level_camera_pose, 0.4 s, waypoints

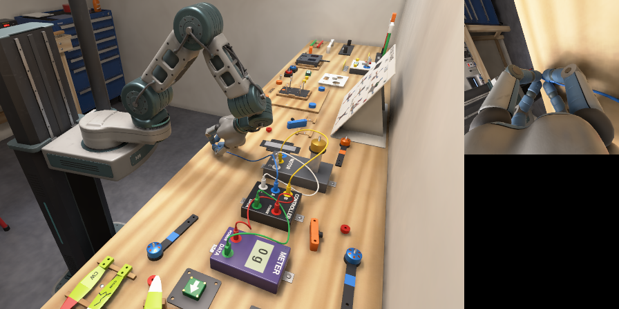R -50 547 907, -50 70 52, -16 51 -84, 11, tips 0 -13 155, 17 0 156, 0 17 156, -12 0 154. Base. Camera 570, 0 55 84, 100 -1 0
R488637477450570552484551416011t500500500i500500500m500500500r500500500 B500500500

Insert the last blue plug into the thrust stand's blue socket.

R488635476451570552483551415000i493500497m500493497r501500499
